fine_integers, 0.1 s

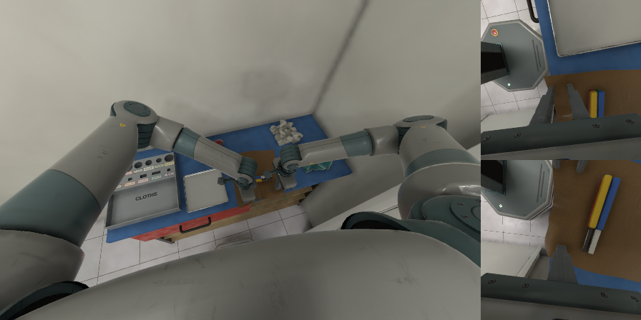R 393 -254 804, -1 0 -100, 100 5 -1, 0. L 376 -87 805, -1 0 -100, 100 4 -1, 30. Base. Head -12 58. Camera 123 -17 1556, 51 -11 -85, -21 -98 0
39348,-25370,80425,-21680,-22709,87,0,37590,-8734,80500,-21748,-22579,31,3000,0,0,0,-2101,10138

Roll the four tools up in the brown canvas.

40343,-25039,83526,-21675,-22692,122,1500,37416,-7646,83019,-21743,-22580,20,3709,24,3,4,-2101,10137
